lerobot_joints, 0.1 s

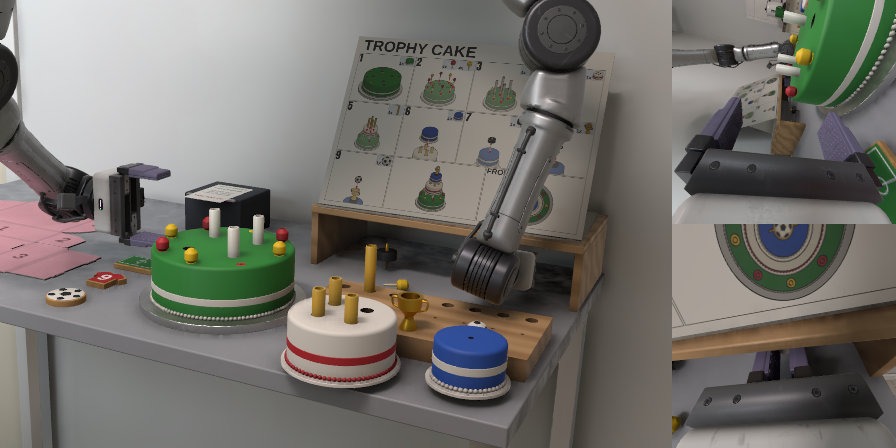R joints -33 31 -61 60 -77 -97 -14, -42 -414 53, 75 -63 -20, -65 -76 0, 14. L joints -2 21 -40 68 103 -96 -37, 149 96 110, -64 -77 0, 0 0 -100, 94. Torso joints 608. Base. Camera -1219 235 465, 92 -29 -26, -29 -96 4
{"right_j1.pos": -32.6, "right_j2.pos": 31.2, "right_j3.pos": -61.0, "right_j4.pos": 60.0, "right_j5.pos": -77.1, "right_j6.pos": -97.2, "right_j7.pos": -13.8, "right_grip.pos": 15, "left_j1.pos": -2.5, "left_j2.pos": 21.0, "left_j3.pos": -40.4, "left_j4.pos": 67.7, "left_j5.pos": 103.1, "left_j6.pos": -96.3, "left_j7.pos": -37.0, "left_grip.pos": 100, "t1.pos": 608.4, "forward.pos": 0.0, "left.pos": 0.0, "turn_left.pos": 0.0}

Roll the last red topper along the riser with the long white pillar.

{"right_j1.pos": -34.1, "right_j2.pos": 30.9, "right_j3.pos": -61.4, "right_j4.pos": 61.1, "right_j5.pos": -77.5, "right_j6.pos": -98.0, "right_j7.pos": -14.3, "right_grip.pos": 10, "left_j1.pos": -2.4, "left_j2.pos": 21.0, "left_j3.pos": -40.5, "left_j4.pos": 67.7, "left_j5.pos": 103.1, "left_j6.pos": -96.3, "left_j7.pos": -37.0, "left_grip.pos": 100, "t1.pos": 608.4, "forward.pos": -0.1, "left.pos": -0.1, "turn_left.pos": 0.0}
